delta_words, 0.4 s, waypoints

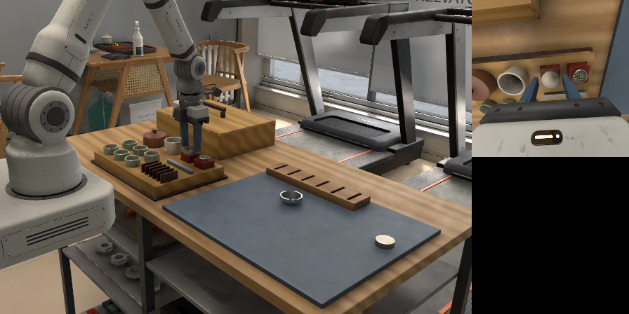R -118 473 1344, 0 100 0, 66 0 -75, 48. Base. Camera 554, 1 35 94, 100 -2 0

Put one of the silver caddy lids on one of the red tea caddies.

R up 6 tipaway 0
